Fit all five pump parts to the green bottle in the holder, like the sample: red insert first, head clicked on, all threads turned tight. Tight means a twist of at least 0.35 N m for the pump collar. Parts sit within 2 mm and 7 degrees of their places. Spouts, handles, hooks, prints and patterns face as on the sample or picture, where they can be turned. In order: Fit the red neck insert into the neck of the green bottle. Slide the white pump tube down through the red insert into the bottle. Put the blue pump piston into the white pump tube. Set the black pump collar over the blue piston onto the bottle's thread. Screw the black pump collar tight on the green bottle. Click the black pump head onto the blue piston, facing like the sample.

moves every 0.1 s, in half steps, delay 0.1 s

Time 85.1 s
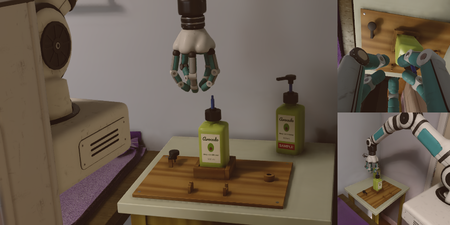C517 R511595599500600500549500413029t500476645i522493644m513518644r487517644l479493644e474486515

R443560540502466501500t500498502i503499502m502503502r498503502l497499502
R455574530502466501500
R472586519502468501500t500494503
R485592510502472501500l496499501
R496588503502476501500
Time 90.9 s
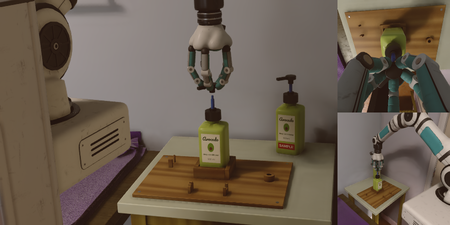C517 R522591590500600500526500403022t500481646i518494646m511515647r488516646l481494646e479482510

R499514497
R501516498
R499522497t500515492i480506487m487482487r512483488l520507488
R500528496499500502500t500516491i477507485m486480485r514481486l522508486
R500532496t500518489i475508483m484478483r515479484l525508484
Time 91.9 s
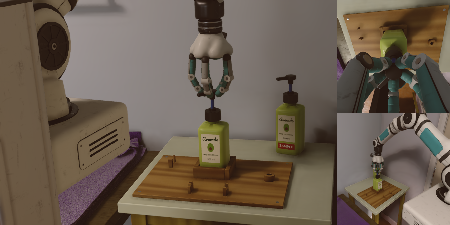C517 R522596590500600501524501403021t500481646i517494646m511515646r489515645l481494646e480484511

R498504495
R498494495
R500492496
R500494496t500516492i479507487m486481486r513482487l521507487
R500498496t500513494i483506490m488484489r511485490l518506490
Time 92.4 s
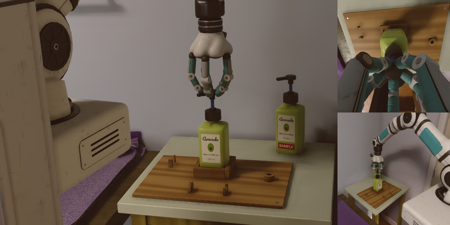C517 R522595590499600500525500403022t500481646i517494646m511515646r488515646l481494646e479484511

R500500496t500513493
R500502496i482506489r511486490
hold
R501500498
Rl518507489
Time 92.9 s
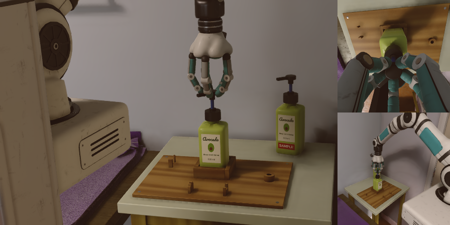C517 R522595589499600500525500403022t500481646i517494646m511515646r488516646l481494646e479483511

Rt500513493i483505490m489484489l517506490
Rt500506497i492503496m495492496r505493496l509503496
Rt500499500i499500500m499500500r500499500l501500500
Ri501500500m500501500r500501500l499500500
Rr500501500
Rt500500499i501500499m500500499r500501499l499500499
Rt500499499m501501499r499501499
Rt500494500i506498500m504505500r497504500l495498500
Rt500490500i509497500m507509500r494508500l491497500
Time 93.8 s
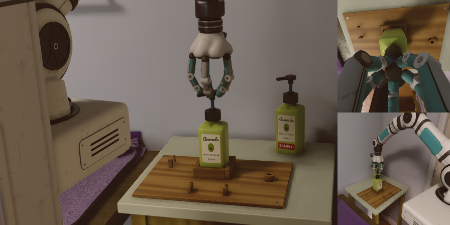C517 R522595590499600500525500403027t500478646i520494646m512517646r487518646l479493646e479484511

Rt500489500i511496500m508510500r493510500l488496500
Rt500493500m505507500r496506500l492498500
Rl496499500
Rm501501500
hold
hold
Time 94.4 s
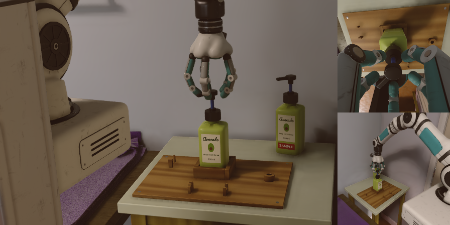C517 R522595590499600500525500403050t500467646i531490646m520527646r481526646l468490646e479484511

R499492497
R499482497
R501466498
R504450502
R506440510
R509440521
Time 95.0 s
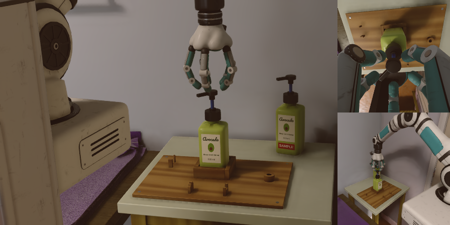C517 R522589590499600500525500403050t500467646i531490646m520527646r481526646l468490646e479481509

R515442533
R516446538
R515458533
R509470521
R505484507
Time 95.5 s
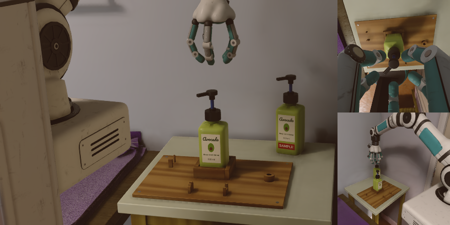C517 R526575599499600500524500403050t500467646i531490646m520527646r481526646l468490646e479484512

R502492501
hold
hold
hold
hold
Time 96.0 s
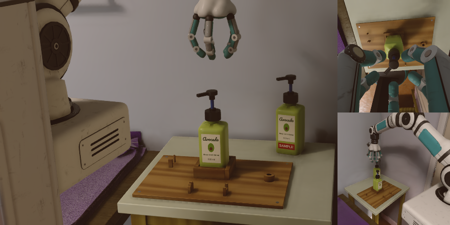C517 R526573600499600500525500403050t500467646i531490646m520527646r481526646l468490646e480486513

hold
hold
hold
hold
hold
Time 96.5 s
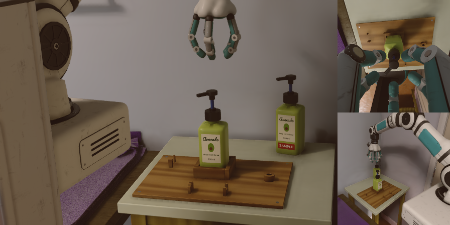C517 R526573600499600500525500403050t500467646i531490646m520527646r481526646l468490646e480486513

done
